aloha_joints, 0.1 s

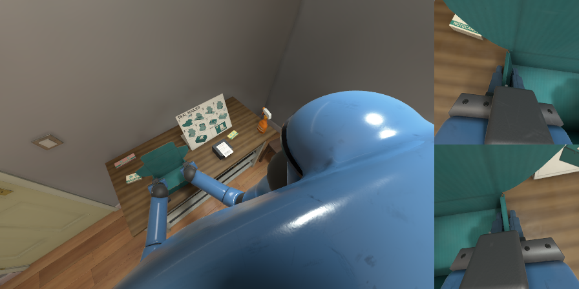R joints -23 -1 80 -28 -46 34, 531 -108 31, 65 -9 -76, -1 -99 12, 16. L joints -23 -1 80 -28 -46 33, 534 101 35, 66 8 -75, -1 -99 -12, 21. Torso joints 719. Base. Camera 80 -41 909, 45 -31 -84, -57 -82 0
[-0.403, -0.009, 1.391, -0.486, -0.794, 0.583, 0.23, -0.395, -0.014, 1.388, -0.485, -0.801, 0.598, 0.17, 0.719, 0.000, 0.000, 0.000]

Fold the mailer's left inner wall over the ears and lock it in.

[-0.398, 0.007, 1.330, -0.518, -0.760, 0.604, 0.00, -0.401, -0.005, 1.347, -0.540, -0.778, 0.641, 0.11, 0.717, 0.000, 0.000, 0.000]
